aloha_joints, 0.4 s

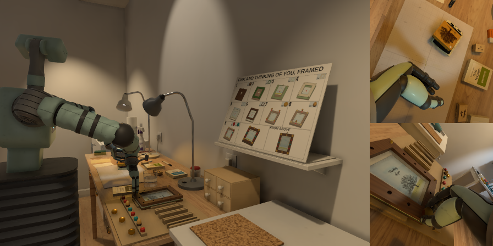R joints 71 28 -87 88 121 -139 -129, 416 -133 47, 0 0 -100, -17 -99 0, 15, tips 13 25 105, 18 52 106, 3 53 105. L joints 62 67 -87 129 54 -88 -86, 447 242 112, 90 -15 -42, 33 -41 85, 13, tips 10 -16 105, 17 -43 105, 3 -42 105. Torso joints 270. Base. Camera 198 -1168 445, 41 91 -9, 91 -41 -1
[1.077, 1.173, -1.518, 2.243, 0.938, -1.540, -1.497, 0.17, 0.010, -0.016, 0.105, 0.017, -0.043, 0.105, 0.003, -0.042, 0.105, 1.240, 0.488, -1.512, 1.537, 2.111, -2.418, -2.260, 0.18, 0.013, 0.025, 0.105, 0.018, 0.052, 0.106, 0.003, 0.053, 0.105, 0.270, 0.000, 0.000, 0.000]

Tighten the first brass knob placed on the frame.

[1.077, 1.173, -1.518, 2.243, 0.939, -1.541, -1.497, 0.16, 0.010, -0.016, 0.105, 0.017, -0.042, 0.105, 0.003, -0.041, 0.105, 1.273, 0.476, -1.526, 1.425, 2.249, -2.339, -2.118, 0.00, 0.014, 0.043, 0.099, 0.017, 0.041, 0.102, 0.003, 0.048, 0.103, 0.270, 0.000, 0.000, 0.000]
